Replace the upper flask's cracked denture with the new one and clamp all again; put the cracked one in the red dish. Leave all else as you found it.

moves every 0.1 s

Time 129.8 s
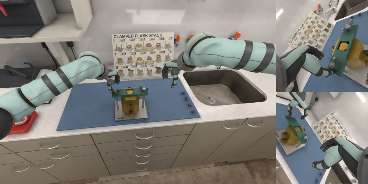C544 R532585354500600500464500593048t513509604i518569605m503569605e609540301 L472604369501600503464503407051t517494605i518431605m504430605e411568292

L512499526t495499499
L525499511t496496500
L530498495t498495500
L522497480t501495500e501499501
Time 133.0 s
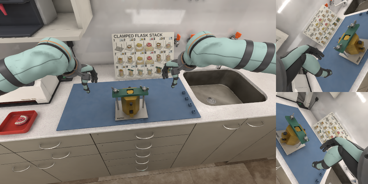C544 R532584353500600500464500593048t513509604i518569605m503569605e609540301 L454586347500600501483501401048t513491605i518431605m504430605e391555281

L494495491
hold
hold
hold
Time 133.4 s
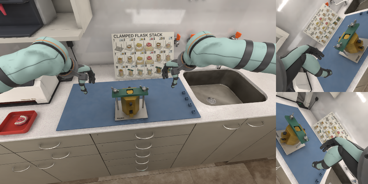C544 R532585353500600500464500593048t513509604i518569605m503569605e609540301 L453585345500600500485500401048t513491605i518431605m504430605e389553279

L499499498
hold
hold
hold
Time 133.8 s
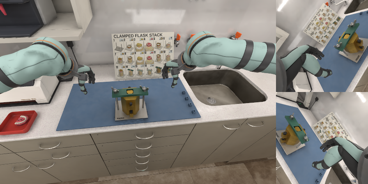C544 R532584353500600500464500593048t513509604i518569605m503569605e609540301 L452585345500600500485500401048t513491605i518431605m504430605e389553279

hold
hold
hold
hold
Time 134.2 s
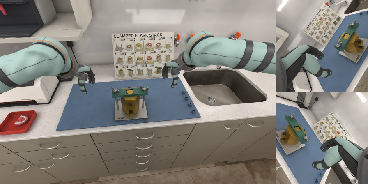C544 R532585353500600500464500593048t513509604i518569605m503569605e609540301 L452585345500600500485500401048t513491605i518431605m504430605e389553279

hold
hold
hold
hold
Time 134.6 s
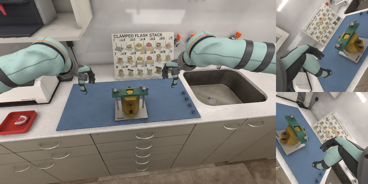C544 R532585353500600500464500593048t513509604i518569605m503569605e609540301 L452585345500600500485500401048t513491605i518431605m504430605e389553279

done
